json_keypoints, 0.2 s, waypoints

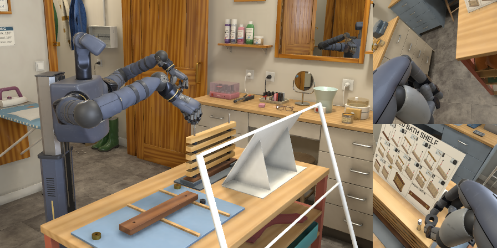R 567 -173 279, 7 44 -90, 99 -15 0, 7, tips 15 32 124, 16 62 125, 6 45 63, -10 43 55, -22 42 51. L 422 430 274, 3 0 -100, -100 3 -3, 0, tips 21 -44 80, 17 -47 124, 6 -44 74, -10 -40 66, -22 -39 60. Base. Camera 760 -1720 687, -14 96 -26, 99 14 0
{"right": {"points": [558.4, -225.4, 386.1, 553.8, -170.9, 278.5, 580.1, -175.0, 278.6], "thumb": [15.2, 31.5, 123.7], "index": [15.8, 61.6, 125.0], "middle": [6.4, 44.8, 62.9], "ring": [-10.1, 43.2, 55.5], "little": [-21.9, 41.8, 50.9]}, "left": {"points": [418.8, 430.4, 393.7, 412.5, 430.3, 273.5, 432.5, 429.8, 274.1], "thumb": [20.9, -44.3, 80.4], "index": [17.3, -47.3, 124.4], "middle": [6.1, -43.8, 74.3], "ring": [-10.3, -40.3, 66.3], "little": [-22.2, -39.1, 59.6]}, "base": [0.0, 0.0, 0.000]}

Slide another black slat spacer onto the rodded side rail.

{"right": {"points": [559.5, -219.5, 385.0, 558.2, -165.4, 277.4, 577.9, -168.5, 277.5], "thumb": [16.9, 45.0, 119.5], "index": [17.5, 48.7, 120.6], "ring": [-10.2, 43.5, 55.2], "little": [-21.3, 41.2, 51.1]}, "left": {"thumb": [20.9, -43.8, 80.3], "index": [16.5, -48.5, 124.8], "middle": [6.3, -43.1, 74.9], "ring": [-10.3, -40.4, 66.2]}}
